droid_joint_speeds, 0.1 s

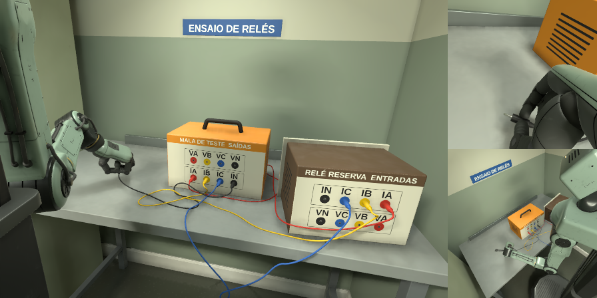R joints -17 -1 104 -34 -81 89, 568 38 876, 29 14 -95, 41 -91 -1, 0, tips 23 42 128, 25 66 131, 8 53 80, -14 50 72. Torso joints 744. Base. Camera -319 -316 1271, 95 -4 -31, -3 -100 4

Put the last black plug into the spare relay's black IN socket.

[0.22, -0.06, 0.39, 0.00, -0.80, -0.21, 1.00, 0.006, 0.017, -0.007, 0.013, -0.019, -0.016, 0.000, 0.001, -0.014, 0.000, 0.006, -0.009, 0.000, 0.000, 0.000, 0.00]
